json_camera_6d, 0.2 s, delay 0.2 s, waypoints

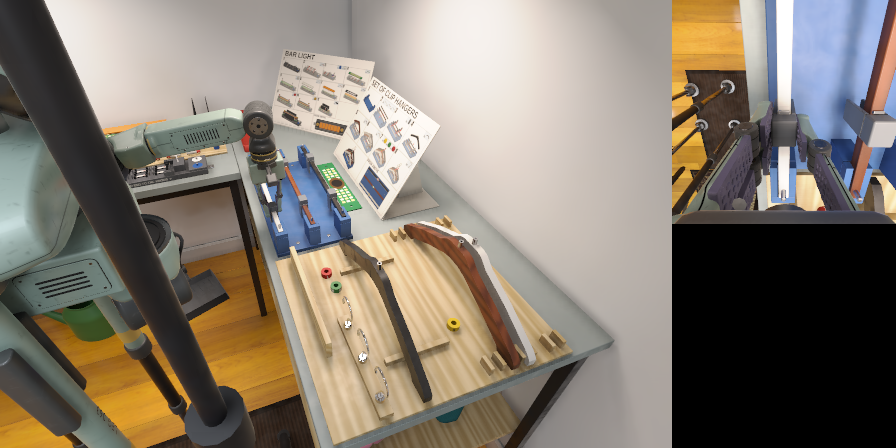R -171 -48 1011, 2 77 63, 94 -23 24, 21. Base. Camera 681, -3 -77 -63
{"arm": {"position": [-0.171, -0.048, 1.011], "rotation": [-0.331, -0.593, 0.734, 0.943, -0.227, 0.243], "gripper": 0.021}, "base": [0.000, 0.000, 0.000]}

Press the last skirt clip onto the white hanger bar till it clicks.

{"arm": {"position": [-0.171, -0.047, 1.011], "rotation": [-0.332, -0.591, 0.735, 0.943, -0.224, 0.245], "gripper": 0.038}, "base": [0.000, 0.000, 0.000]}
